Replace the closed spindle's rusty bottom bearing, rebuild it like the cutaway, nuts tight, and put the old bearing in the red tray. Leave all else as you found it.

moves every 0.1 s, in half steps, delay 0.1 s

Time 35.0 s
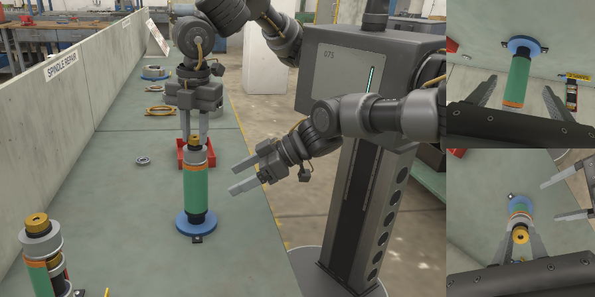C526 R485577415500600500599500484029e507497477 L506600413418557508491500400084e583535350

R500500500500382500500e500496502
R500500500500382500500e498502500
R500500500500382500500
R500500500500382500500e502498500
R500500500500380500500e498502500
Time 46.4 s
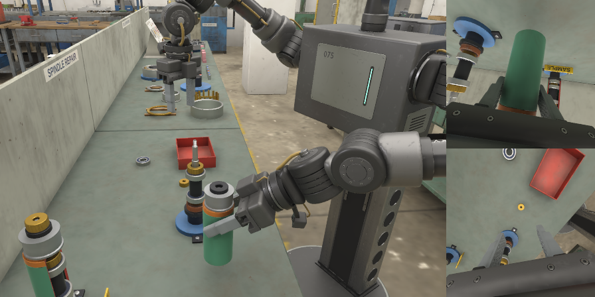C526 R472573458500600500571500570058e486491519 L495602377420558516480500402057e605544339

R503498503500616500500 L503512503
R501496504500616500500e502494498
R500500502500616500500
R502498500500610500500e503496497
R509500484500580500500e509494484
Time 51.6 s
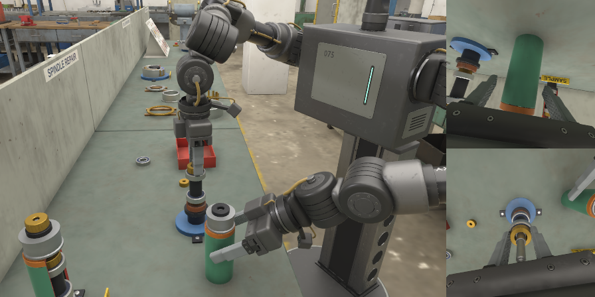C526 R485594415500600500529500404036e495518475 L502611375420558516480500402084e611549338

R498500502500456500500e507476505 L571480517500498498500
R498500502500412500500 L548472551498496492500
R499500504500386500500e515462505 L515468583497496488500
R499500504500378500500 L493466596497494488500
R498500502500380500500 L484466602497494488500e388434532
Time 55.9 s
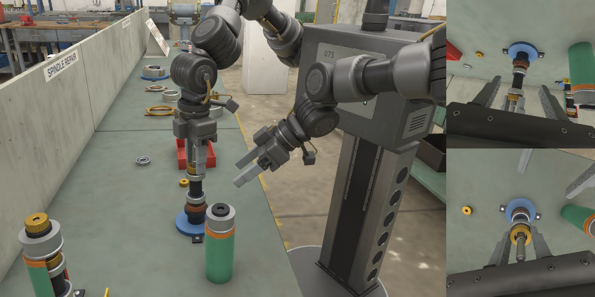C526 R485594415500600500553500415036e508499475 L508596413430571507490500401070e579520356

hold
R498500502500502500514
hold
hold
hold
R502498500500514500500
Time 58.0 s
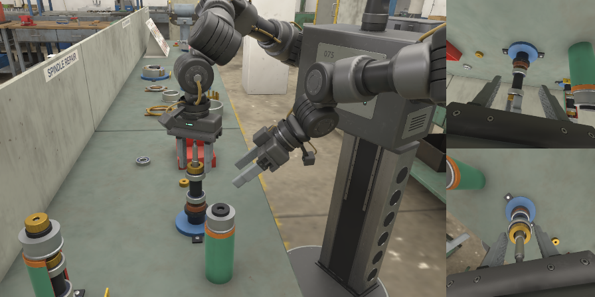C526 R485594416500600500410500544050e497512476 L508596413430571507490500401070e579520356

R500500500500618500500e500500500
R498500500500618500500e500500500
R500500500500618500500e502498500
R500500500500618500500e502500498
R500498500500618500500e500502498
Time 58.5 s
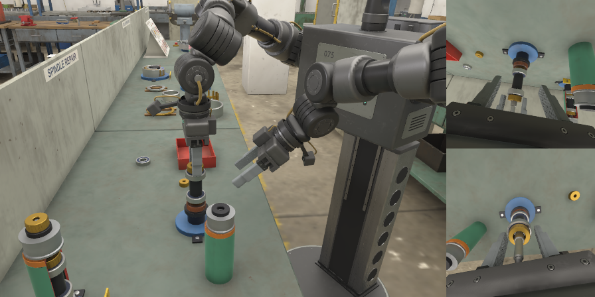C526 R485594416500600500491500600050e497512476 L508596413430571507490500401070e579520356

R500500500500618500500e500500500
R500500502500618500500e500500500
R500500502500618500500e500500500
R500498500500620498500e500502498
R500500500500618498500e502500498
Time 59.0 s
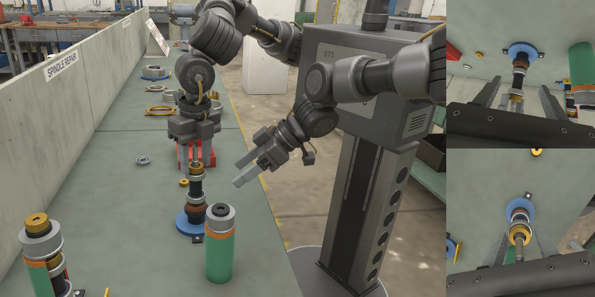C526 R485594416500600500580500560050e497512476 L508596413430571507490500401070e579520356

R500500500500618500500e502498500
R502500502500618500500e500500498
R502498500500618500500e500502498
R500500500500618500500e500502500
R500500500500618500500
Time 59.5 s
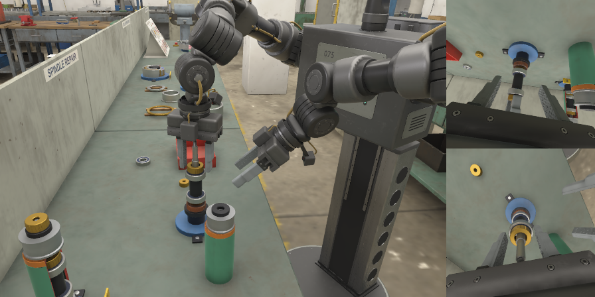C526 R485594416500600500593500463050e497512476 L508596413430571507490500401070e579520356

R500500500500618500500
R500500500500604500500
R498500500500564500500e490524500
R500500502
R500500502
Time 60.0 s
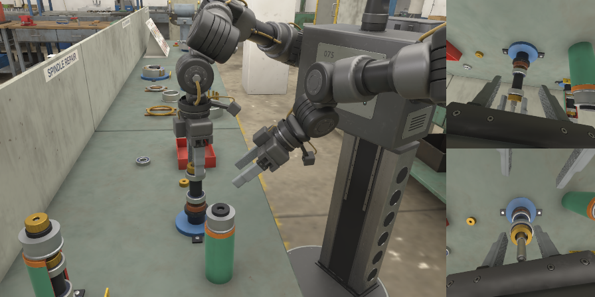C526 R485594416500600500530500405050e495517476 L508596413430571507490500401070e579520356

R502500500500500500460
R500500500500500500460
R500500500500500500460
R499500504500500500490
R498500502500486500490
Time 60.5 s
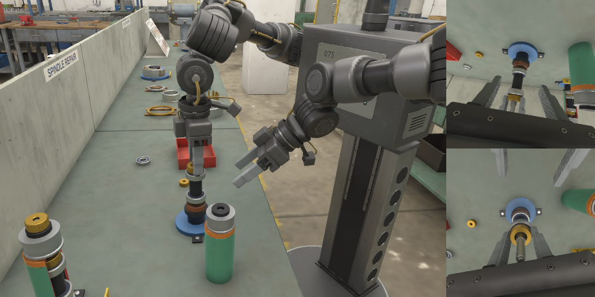C526 R485594415500600500528500404037e495517476 L508596413430571507490500400070e579520356

R498500502500444500490e511472502
R498500502500406500500
R498500502500384500500e515462505
R498500502500382500500
R500500502500380500500
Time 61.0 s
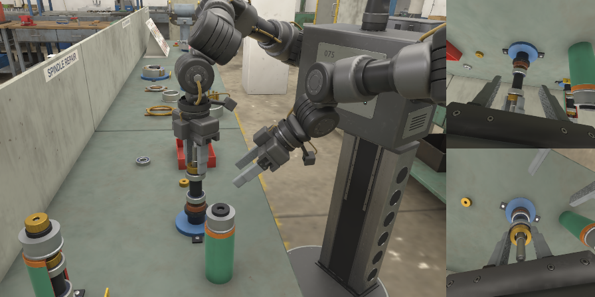C526 R485594415500600500580500439037e498511476 L508596413430571507490500401070e579520356

R500500502500380500500
R500500502500378500500
R500500502500380500500
R502500502500382500500e506490501
R502500502500382500500e502496502
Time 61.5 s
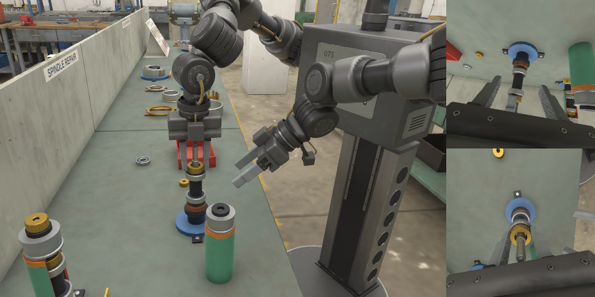C526 R485594416500600500596500527037e501506476 L508596413430571507490500401070e579520356

R502500502500380500500e498500502
R503500503500380500500e499498504
R503500503500380500500e497502503
R505500503500382500500e498500502
R505500503500382500500e498500502
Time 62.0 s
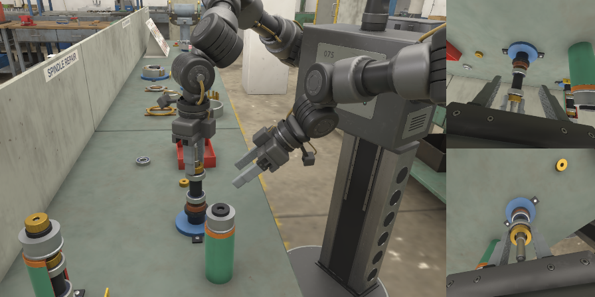C526 R484594415500600500527500596037e501506476 L508596413430571507490500400070e579520356

R505500503500380500500e500498502
R505500505500382500500e497498505
R505500505500380500500e497498505
R503500505500382498500e495502503
R503500505500380498500e497502503
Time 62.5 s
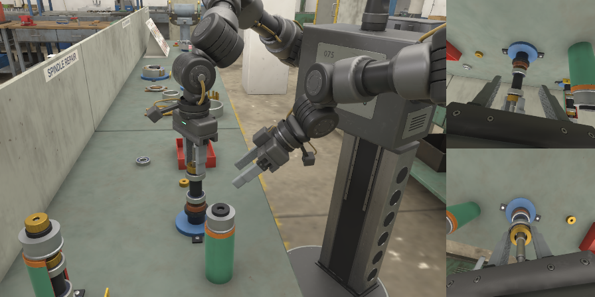C526 R484594415499600500425500566037e501506476 L508596413430571507490500400070e579520356

R504500507502382500500e500498502
R504500507502380500500e502498500
R502500508502382500500e498500500
R502500508502380500500e498502500
R502500508502382500500e498502500
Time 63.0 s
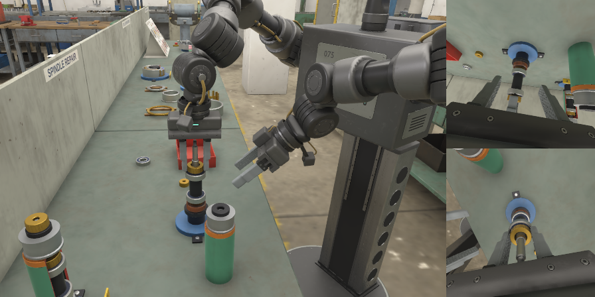C526 R485594415500600499405500470037e501506476 L508596413430571507490500401070e579520356

R502500508502382500500e502500500
R499500506502380500500e506496499
R499500506500380502500
R499500506500382502500
R499500506500386502500
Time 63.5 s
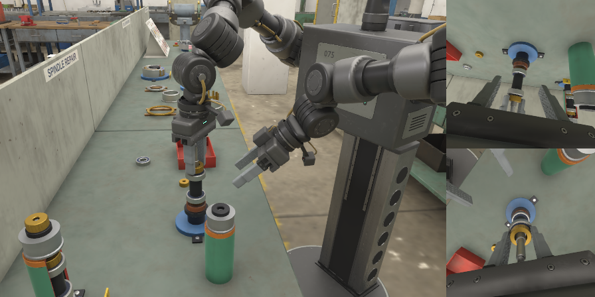C526 R485594415500600499466500406037e502504476 L508596413430571507490500401070e579520356

R499500504500394502500
R499500504500402502500
R499500504500430500500
R499500504500464500500
hold
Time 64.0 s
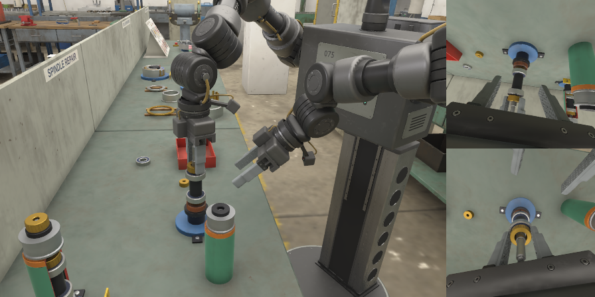C526 R485594415500600500549500413037e507499476 L508596413430571507490500401070e579520356

hold
R499500504500502500513
hold
hold
hold
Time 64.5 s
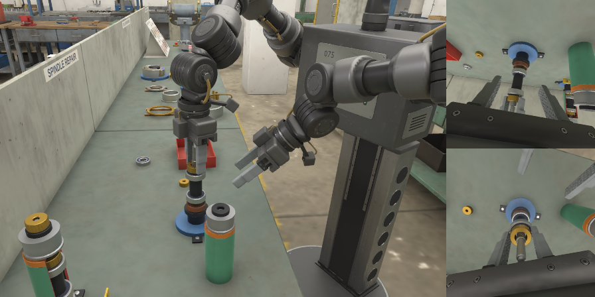C526 R485594416500600500553500415050e507499475 L508596413430571507490500401070e579520356

hold
R500498498500528500500
R502498498500572500500
R500500498500606500500
R500502500500618500500e472530502
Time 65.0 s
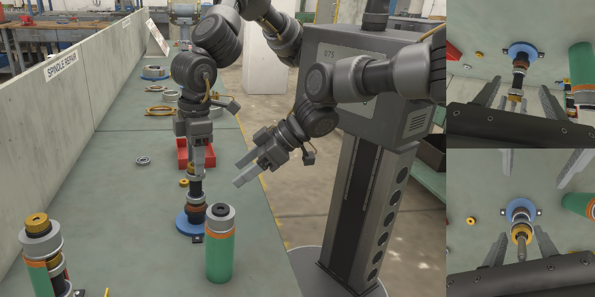C526 R485593416500600500524500403050e506499476 L508596413430571507490500401070e579520356

R500502500500618500500e468538503
R500500502500618500500
R500500502502618500500
R500498502502618500500
R502500500500620500500
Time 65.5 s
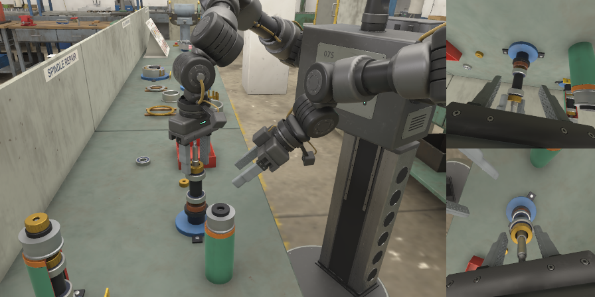C526 R485594416500600500430500429050e500507477 L508596413430571507490500401070e579520356

R500500500500618500500
R500500500500618500500e491516498
R500500500500618500500e496508499
R500500500500618500500e500500500
R500500500500618500500e500502500
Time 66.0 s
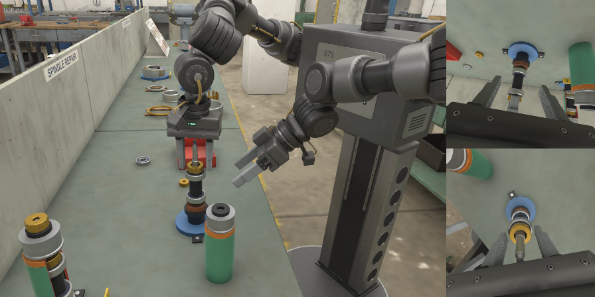C526 R485594416500600500403500522050e497512476 L508596413430571507490500401070e579520356

R500500500500620500500e500500500
R500500500500618500500e500498500
R500500502500618500500e500498500
R500498502500618500500e500500500
R500498500500620500500e500502498
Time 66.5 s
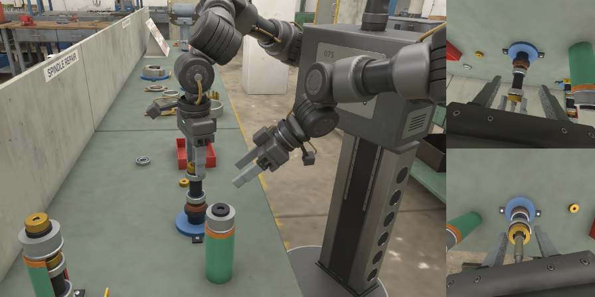C526 R485594416500600500478500598050e497512476 L508596413430571507490500400070e579520356

R500500500500620500500e502500498
R502500500500618500500e502500498
R502500502500618500500e500500500
R500498500500618500500e500500500
R500500500500620498500e500500500
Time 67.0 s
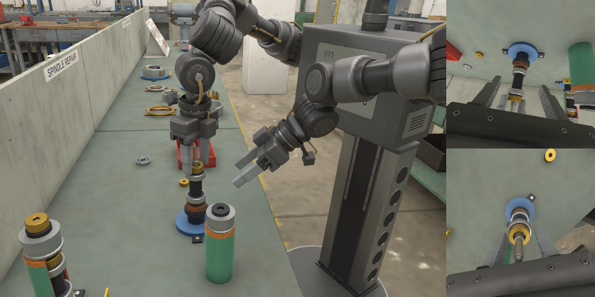C526 R485593416500600500564500576050e497512476 L508596413430571507490500401070e579520356

R500500500500620498500e500500500
R500500500500618500500e500500500
R500500502500618500500e500500498
R500500500500618500500e502500498
R500500500500618500500e502500500
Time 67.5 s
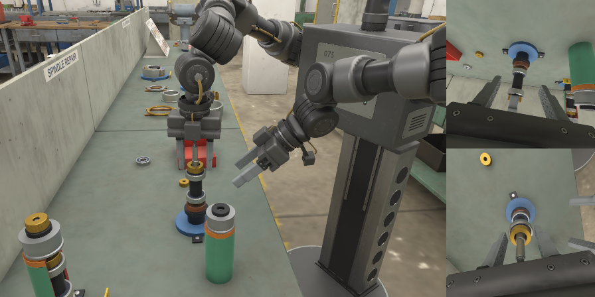C526 R485594416500600500599500485050e497512476 L508596413430571507490500401070e579520356

R500500500500620500500e500504498
R500500502500620500500
R500500500500618500500
R500500500500588500500e487532497
R500500500500548500500
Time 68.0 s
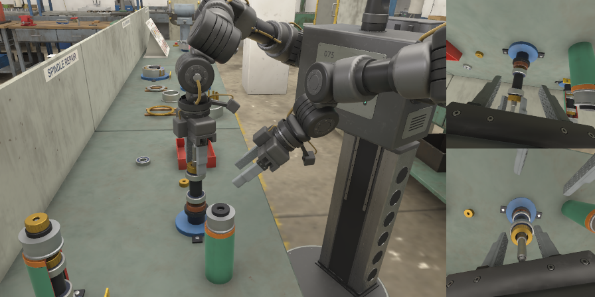C526 R485594416500600500534500406050e496516476 L508596413430571507490500401070e579520356

hold
R500500502500500500460
R502500500500498500460
R500500500500498500460
R499500504500500500463
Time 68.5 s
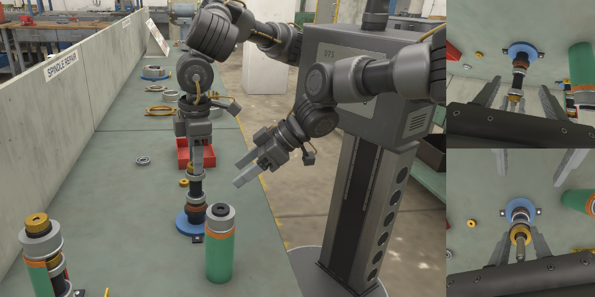C526 R485594415500600500529500404037e495517475 L508596413430571507490500400070e579520356

hold
R498500502500472500500e507482503
R498500502500428500500e513468503
R498500502500394500500
R498500502500382500500
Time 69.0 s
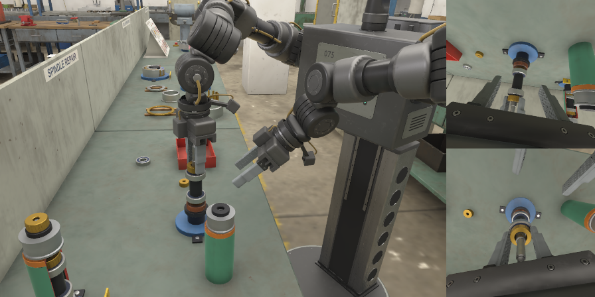C526 R485594415500600500556500417036e496514476 L508596413430571507490500400070e579520356

R500500502500378500500e515468503
R500500502500378500500
R500500502500380500500
R500500502500380500500
R500500502500380500500e508488500
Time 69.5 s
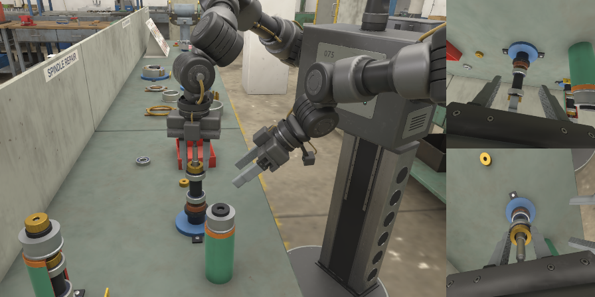C526 R485594415500600500600500505036e500507476 L508596413430571507490500401070e579520356

R502500502500382500500e502496502
R502500502500382500500e498500502
R503500503500382500500e498500500
R503500503500382500500e498502500
R503500503500382500500
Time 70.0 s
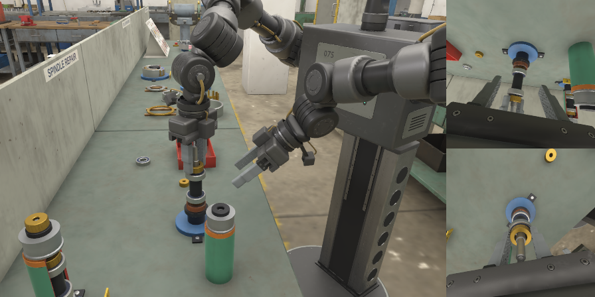C526 R484594415500600500548500588036e501506476 L508596413430571507490500401070e579520356

R505500503500382500500e500498502
R505498503500380500500e497502503
R505500505500382500500e495504503
R505500505500380500500
R503500505500380500500e498498502
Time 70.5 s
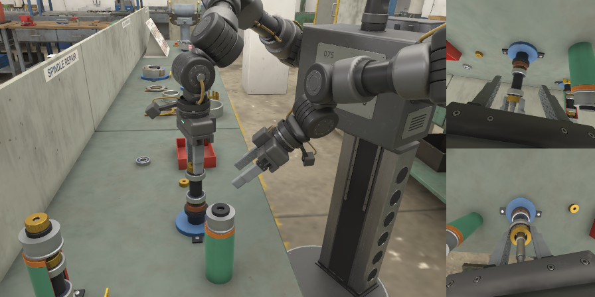C526 R484593415500600500450500587036e501506476 L508596413430571507490500400070e579520356

R503500505500380500500e495502503
R503500505502382498500e495506503
R504500507502382500500e498502500
R504500507502382500500e500500500
R502500508502380500500e502498500
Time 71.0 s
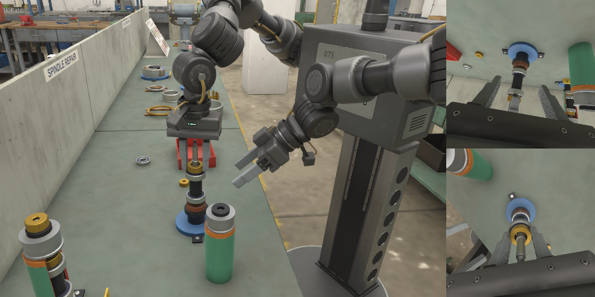C526 R485593415500600499400500503036e501506476 L508596413430571507490500400070e579520356

R502500508502380500500e502498500
R502500508502380500500e500500500
R499500506502382500500e500500500
R499500506502382500500
R499500506500382502500
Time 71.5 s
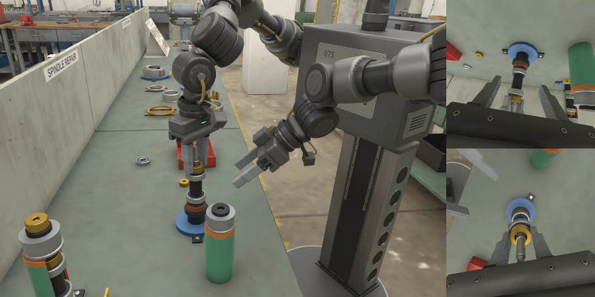C526 R485593415501600499446500416036e501505476 L508596413430571507490500401070e579520356

R499500506500382502500
R499500506500388502500
R499500504500396502500
R499500504500410502500e527478494
R499500504500444500500
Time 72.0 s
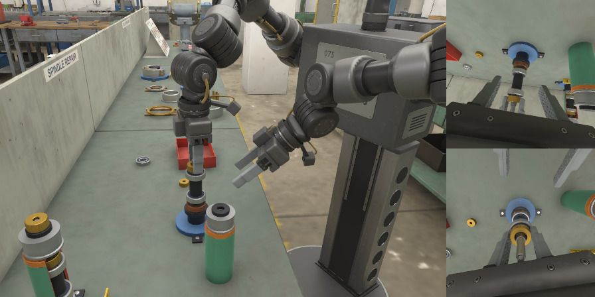C526 R485593415500600500544500410036e507499475 L508596413430571507490500401070e579520356

hold
hold
R499500504500502500514
hold
hold
hold
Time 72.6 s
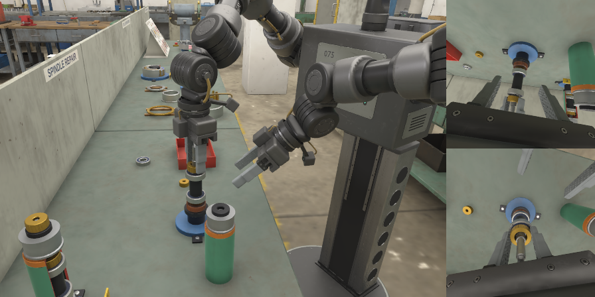C526 R485593416500600500553500415049e508498475 L508596413430571507490500401070e579520356

R500498500
R500498498500528500500
R500498498500572500500
R500500498500606500500
R500502500500618500500e470530505
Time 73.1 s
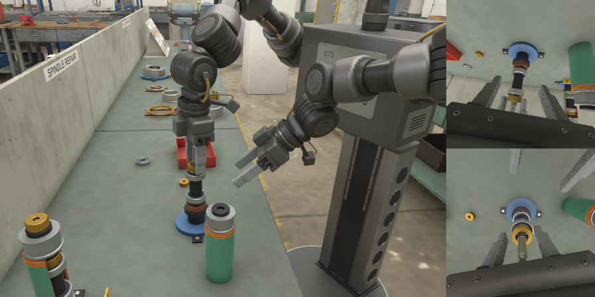C526 R485593416500600500534500406050e507499476 L508596413430571507490500401070e579520356

R502502502500618500500e466540502
R500500502500618500500
R500500502502618500500
R500500500502618500500
R502500500500618500500
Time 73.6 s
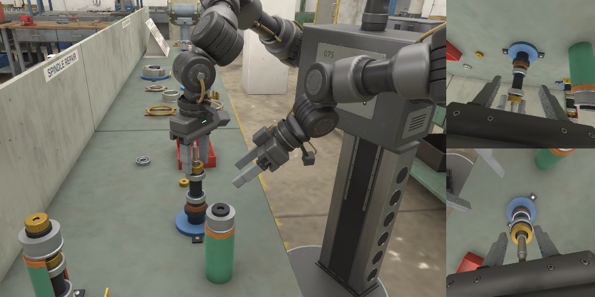C526 R485593416500600500437500422050e500507477 L508596413430571507490500401070e579520356

R500500500500618500500
R500500500500618500500e492514500
R500500500500618500500e498506498
R500498500500620500500e500498500
R502500502500620500500e500500500
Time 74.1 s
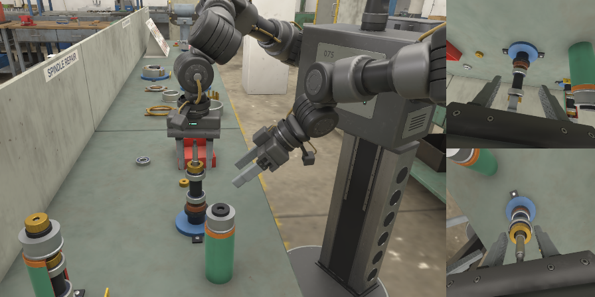C526 R485593416500600500403500523050e497512476 L508596413430571507490500401070e579520356

R500500500500618500500e500500500
R500500500500618500500e500500500
R498498500500618500500e500498500
R500500502500618500500e500498500
R500500502500618500500e500500500
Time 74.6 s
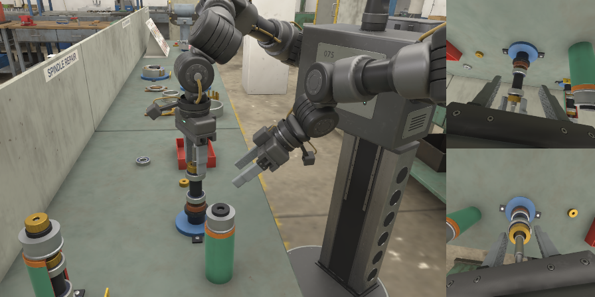C526 R485593416500600500459500591050e497512476 L508596413430571507490500401070e579520356

R500500500500618500500e502500498
R500498500500620500500e502500498
R500498500500618500500e503496497
R502500500500618500500e502498500
R500500500500618500500e502500498
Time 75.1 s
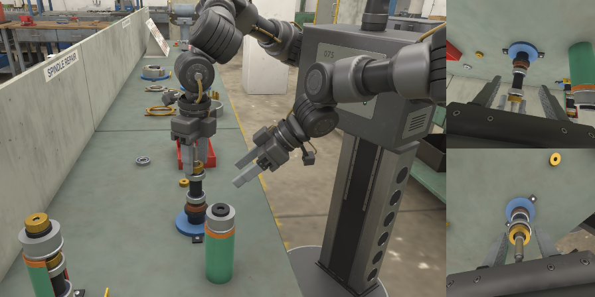C526 R485593416500600500565500576050e498511476 L508596413430571507490500401070e579520356

R500500500500620500500e500500500
R500500500500620498500e500500500
R500500502500618498500e500500498
R500500502500620500500e500502498
R500500500500620500500e500500500
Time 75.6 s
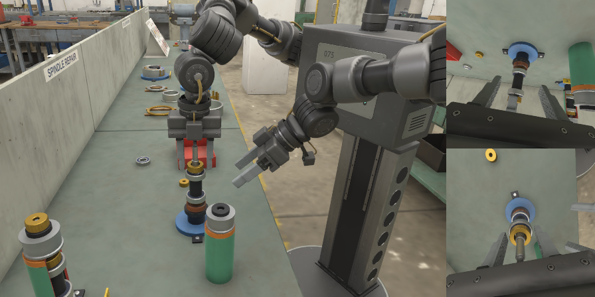C526 R485593416500600500599500485050e497511476 L508596413430571507490500400070e579520356

R500500500500620500500
R500500500500618500500
R500500500500618500500
R500500502500590500500
R500500502500546500500
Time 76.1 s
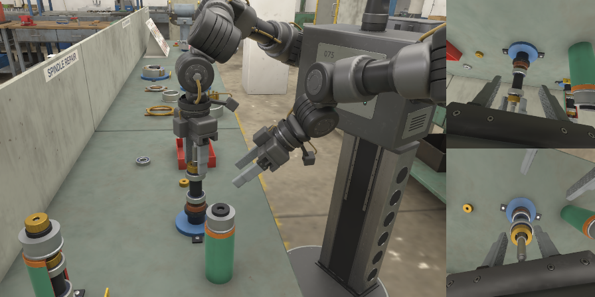C526 R485593416500600500539500408050e496516476 L508596413430571507490500400070e579520356

hold
R500500500500500500460
R500500500500498500460
R500500500500500500460
R500500502500500500460
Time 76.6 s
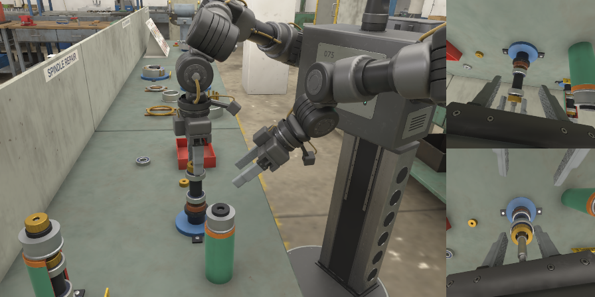C526 R485593416500600500529500404046e495516476 L508596413430571507490500401070e579520356

R499500504502500500463
hold
hold
R500500502500472500500e503486503
R501500504500428500500e510470506
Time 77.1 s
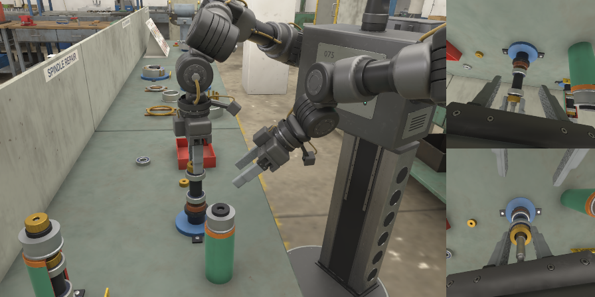C526 R485593415500600500530500404037e496516476 L508596413430571507490500400070e579520356

R501498504500394500500
R501498504500382500500
R501498504500380500500e515470501 L500498502
R501500504500380500500
R500500502500378500500
